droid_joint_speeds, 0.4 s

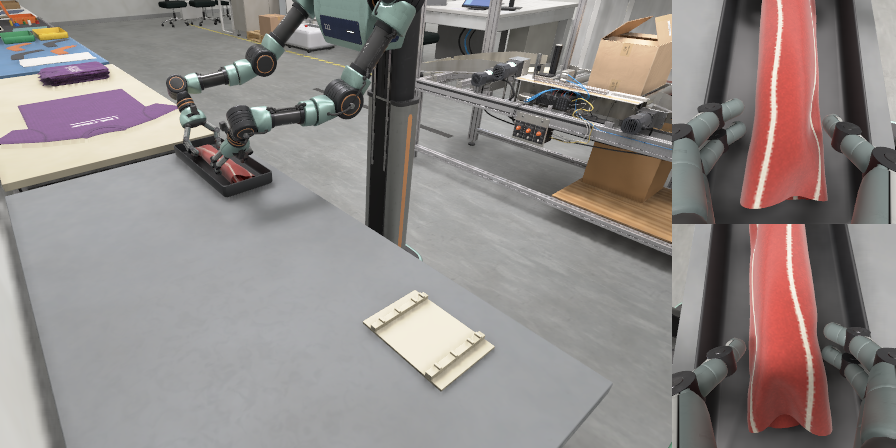R joints 37 9 47 46 -96 -10, 572 -175 51, -11 64 -76, 99 9 -7, 70, tips 0 -44 146, 12 43 147, -12 43 147. L joints 26 -9 66 32 -89 11, 556 13 57, 1 -64 -77, -99 -9 7, 71, tips 0 44 146, 12 -44 147, -12 -43 147. Torso joints 777. Base. Camera 937 1248 620, -45 -71 -54, -84 54 -1

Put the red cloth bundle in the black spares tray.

[-0.03, 0.07, 0.33, 0.05, -0.19, 0.19, 0.44, 0.000, 0.000, 0.000, 0.000, 0.000, 0.000, 0.000, 0.000, 0.000, 0.00, 0.08, 0.41, -0.04, -0.32, 0.14, 0.44, 0.000, 0.000, 0.000, 0.000, 0.000, 0.000, 0.000, 0.000, 0.000, 0.000, 0.000, 0.000, 0.000]
